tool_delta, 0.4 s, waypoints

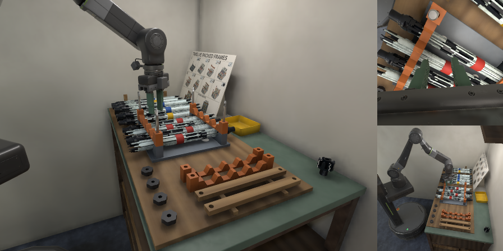R -115 225 722, 1 100 0, 50 0 87, 37. Base. Camera 343, 0 37 93, 100 -1 0

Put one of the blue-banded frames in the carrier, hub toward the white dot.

R562604499500501421500 B500500500
